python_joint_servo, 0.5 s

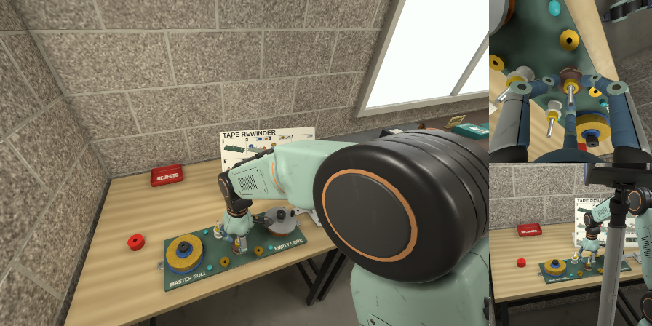R joints -25 20 101 -6 49 -107, 424 201 50, 0 0 -100, -71 70 0, 36, tips 0 -26 146, 22 13 146, -23 13 146. Torso joints 185. Base. Camera 65 205 619, 81 -5 -58, -6 -100 0
arm.servo_j([-0.435, 0.357, 1.771, -0.106, 0.851, -1.864])
arm.gripper.move(0.036)
arm.move_thumb(0.000, -0.026, 0.146)
arm.move_index(0.022, 0.013, 0.146)
arm.move_middle(-0.023, 0.013, 0.146)
torso.move(0.185)
base.move(0.000, 0.000, 0.000)

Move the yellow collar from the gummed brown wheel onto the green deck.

arm.gripper.move(0.024)
arm.move_thumb(0.000, -0.019, 0.146)
arm.move_index(0.016, 0.009, 0.146)
arm.move_middle(-0.018, 0.010, 0.146)
